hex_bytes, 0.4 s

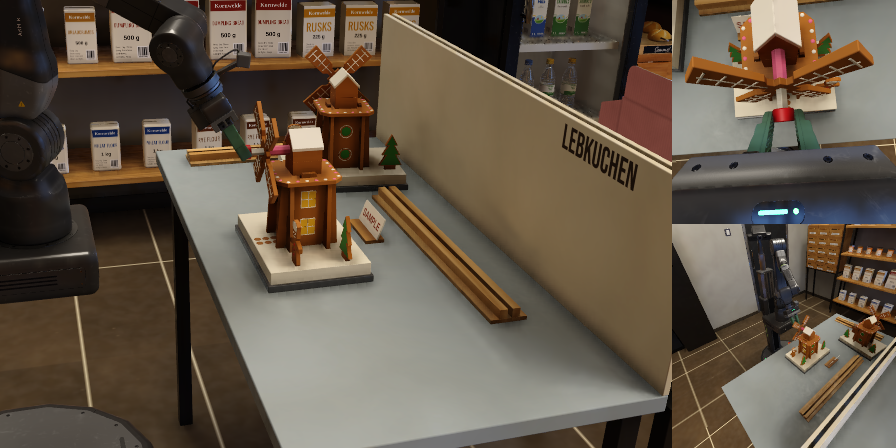R -147 552 1565, 48 86 15, 30 -1 -95, 25. Base. Camera 775, 2 40 91, 100 -4 0

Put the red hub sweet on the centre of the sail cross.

86780683B800800800C98800800800
